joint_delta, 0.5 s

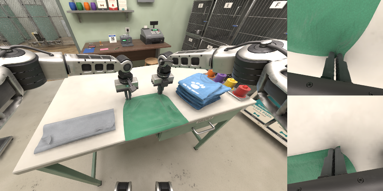R joints 97 14 -116 60 -73 70 27, 571 -102 854, 5 1 -100, 26 -97 0, 2. L joints 94 19 -107 76 95 -75 71, 522 87 854, 5 2 -100, -26 97 0, 6. Torso joints 363. Base. Head 0 43. Camera 122 0 1241, 73 0 -68, 0 -100 0

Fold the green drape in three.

R499495500499500500503498 L497492501493499501501497 B500500500 E500499
